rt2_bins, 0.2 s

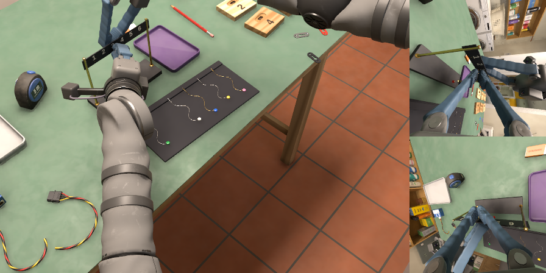R 777 -62 134, 20 44 -88, -3 -89 -45, 0. L 741 -62 127, 75 -61 -26, -1 -40 91, 0. Camera 176 349 748, 38 -46 -80, -77 -64 1

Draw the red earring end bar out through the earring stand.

0 131 128 128 129 124 127 255 121 132 129 128 128 128 224
